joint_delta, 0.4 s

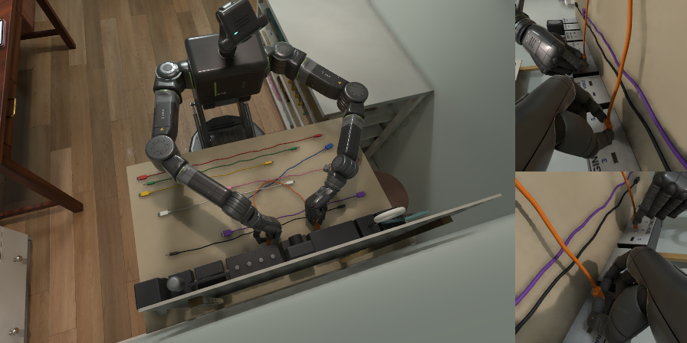R joints 105 17 -87 57 97 -49 -69, 747 -33 29, 60 -8 -80, -3 99 -13, 2, tips 19 34 106, 19 58 108, 6 45 62, -11 44 56, -22 42 51. L joints 101 42 -89 76 117 -32 -95, 730 154 39, 76 -10 -64, 9 99 -4, 3, tips 16 -35 124, 16 -60 125, 6 -45 63, -10 -43 56, -22 -42 51. Torso joints 130. Base. Camera 898 -179 997, -39 18 -90, 30 95 6

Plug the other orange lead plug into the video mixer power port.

R498497502492502500495498t500515492i502486492m500500500r500500500l500500500 L497497503491502498493497t502474490i505525489m500500501r500500500l500500500 B500500500
